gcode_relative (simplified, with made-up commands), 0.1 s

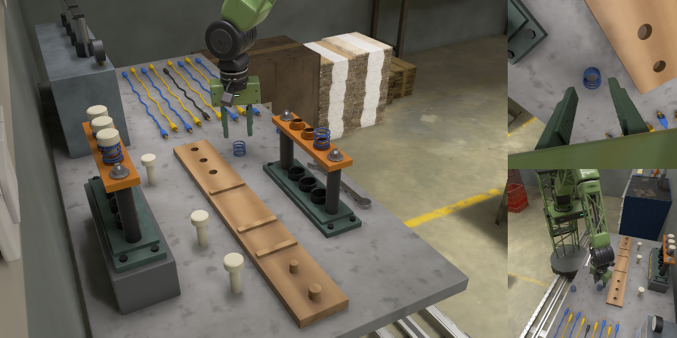R 891 -72 54, 0 0 -100, 90 44 0, 46. Base. Camera 467 867 600, 32 -78 -53, -93 -36 -4

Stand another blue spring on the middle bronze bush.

G91 G1 X0.0 Y0.7 Z-4.3
